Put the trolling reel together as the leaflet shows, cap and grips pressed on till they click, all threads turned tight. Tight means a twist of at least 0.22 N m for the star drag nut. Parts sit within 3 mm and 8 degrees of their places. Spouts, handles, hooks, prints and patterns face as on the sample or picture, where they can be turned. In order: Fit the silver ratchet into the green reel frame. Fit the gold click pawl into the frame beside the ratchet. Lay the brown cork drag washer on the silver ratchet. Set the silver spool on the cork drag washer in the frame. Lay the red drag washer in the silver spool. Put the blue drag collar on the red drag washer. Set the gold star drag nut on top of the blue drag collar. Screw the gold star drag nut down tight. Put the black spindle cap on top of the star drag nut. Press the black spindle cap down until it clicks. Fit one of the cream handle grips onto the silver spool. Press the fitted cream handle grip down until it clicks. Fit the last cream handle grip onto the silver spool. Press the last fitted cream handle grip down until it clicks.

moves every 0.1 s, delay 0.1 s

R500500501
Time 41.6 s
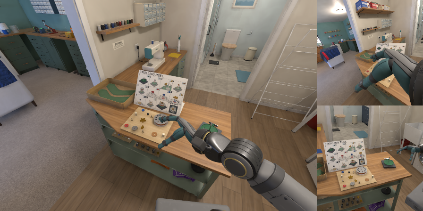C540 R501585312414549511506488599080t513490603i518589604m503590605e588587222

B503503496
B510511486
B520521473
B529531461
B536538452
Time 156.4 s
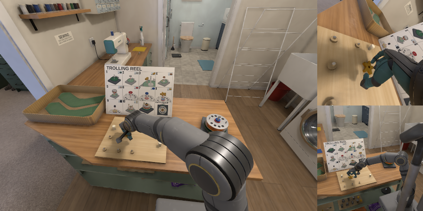C540 R458633350500600500436500577022t513515591i514564592m506537562e525555277

hold
hold
hold
R501499501
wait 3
R501502507
R501505513500501500500
R501509517
R500511516
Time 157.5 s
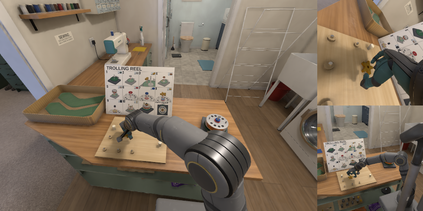C540 R458634352500600500436500577022t513515591i514564592m506537562e524556279

R500512511500501500500
R501512505
R501508501
hold
hold
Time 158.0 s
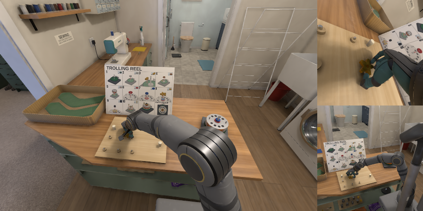C540 R458639357500600500437500578022t513515591i514564592m506537562e522558283

Rt500503500i500497500
Rt500505500i500495500
R501500500
Rt501503500i501495500
Ri501495500
Rt501502500i501495500
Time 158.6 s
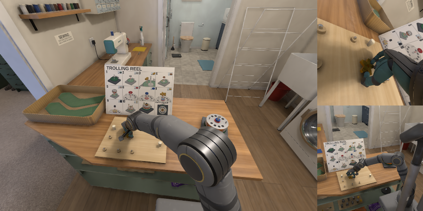C540 R458639357500600500437500578016t514519591i514560591m506537562e522558283

Rt500502500i500495500
Rt499500500i500499500
Rt500502499i501497499
Rt500506497i501494497m500500497
Rt501509497i502492496
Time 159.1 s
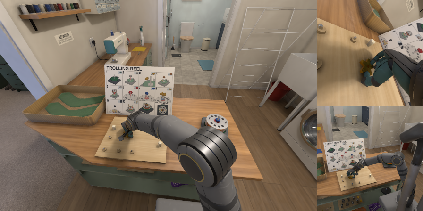C540 R458639357500600500437500578013t514520591i515556592m506537562e522558283

Ri501491496
Rm500500497
Rt500505498i500494498
Rt500504498m500500497
Rm500500497
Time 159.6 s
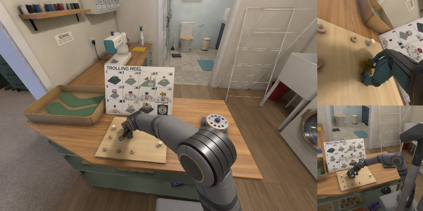C540 R458639357500600500437500578012t514521591i514556592m506537557e522558283

R501499500
R501493501
R501486501
R501475501
R503467500
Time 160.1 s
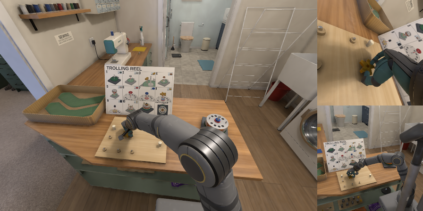C540 R458637357500600500437500578012t514521591i514555592m506537554e522558283

R516465501500501501500t500505498m500501499
R532469502500503501500i501493497
R547477504500504500500t500506498i501492497m500501499
R555484504500505500500t500507497i502491496
R559489505500505500500t500508497i502490496
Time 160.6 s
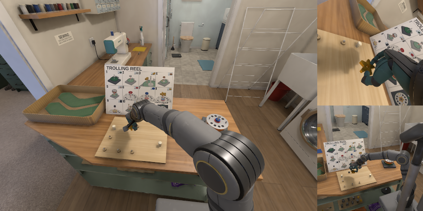C540 R468623357500600501440499580012t514522591i514555592m506538553e529553276

R560491505500505500500t500509496i502490495
R560491505499505500500
R560491505499505500500
R560491505499505499500
R560492505500506499500
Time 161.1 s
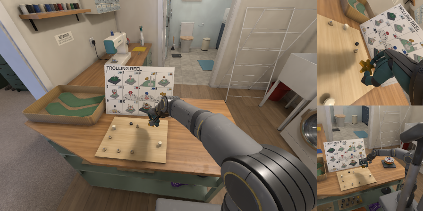C540 R492619359499600500446499584012t514522591i515555592m506538553e537550268

R560492505500506500500
R560492505500505500500
R560491505500505500500
R560491505500505500500
R559491505500505500500
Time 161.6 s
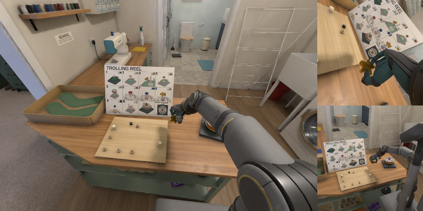C540 R523615361499600500454499589012t514522591i515555592m506538553e541550263

R559492505499505500500
R559492505499505499500
R560492505500506499500
R559493505500506500500
R557496504500505500500
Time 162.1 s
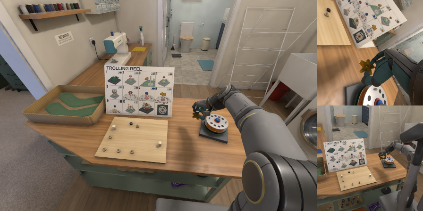C540 R548611363500600500461500592012t514522591i515555592m506538553e543550266

R552500504500504500500
R546504504500504500500
R537506503500504500500
R529506502
R516504501
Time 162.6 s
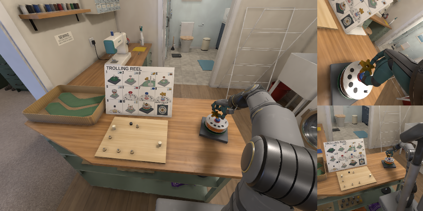C540 R572611365499600500468500595012t514522591i515555592m506538553e547552274

R507502501
hold
hold
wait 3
R499500500
hold
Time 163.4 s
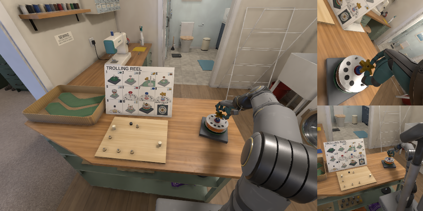C540 R578613366499600500469500595012t514522591i515555592m506538553e548553276

hold
hold
hold
R501500500499500504500e499502506
R501502500498500508500
R501503501497500509500
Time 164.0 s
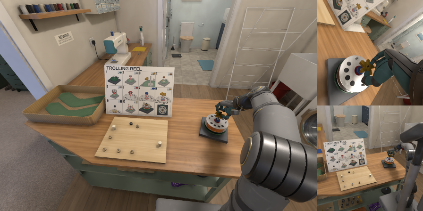C540 R578613365498600500469500595012t514522591i515555592m506538553e548553277

R501503501498500507500
R501502501499500504500
R500503500
R500504500
R500504500
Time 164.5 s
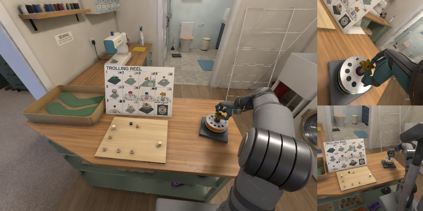C540 R578614366489599497469499595012t514522591i515555592m506538553e549554280

R500505500
R500505500
R500505500
R500505500
R500506500
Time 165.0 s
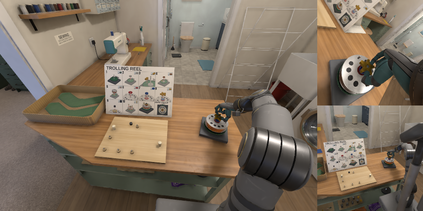C540 R577617365489599497469499595012t514522591i515555592m506538553e549554280

R500506500
hold
R500499500
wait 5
R501499501500505500500
R501500500500510500500
